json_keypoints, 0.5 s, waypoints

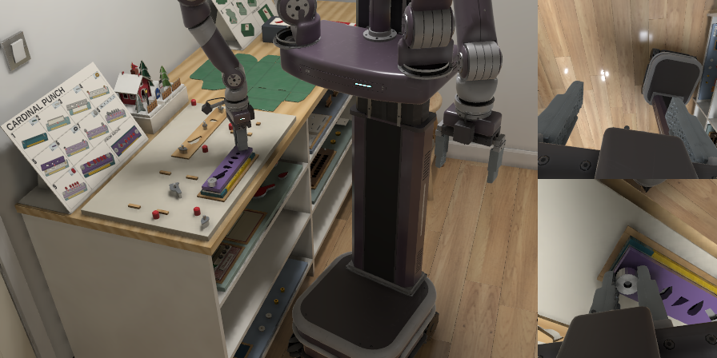R 186 -323 71, 0 0 -100, 56 83 0, 24. L 364 424 340, 0 0 -100, 0 -100 0, 94. Base. Camera 1393 782 1048, -63 -53 -56, -60 80 -7
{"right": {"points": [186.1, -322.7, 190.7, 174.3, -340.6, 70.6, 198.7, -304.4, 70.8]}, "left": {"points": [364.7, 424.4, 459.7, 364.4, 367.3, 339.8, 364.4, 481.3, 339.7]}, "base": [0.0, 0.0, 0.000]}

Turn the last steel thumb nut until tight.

{"right": {"points": [185.8, -322.8, 190.5, 173.7, -346.5, 70.5, 198.2, -298.8, 70.6]}, "left": {"points": [364.3, 424.4, 459.8, 364.2, 367.3, 339.9, 364.2, 481.3, 339.8]}, "base": [0.0, 0.1, 0.000]}
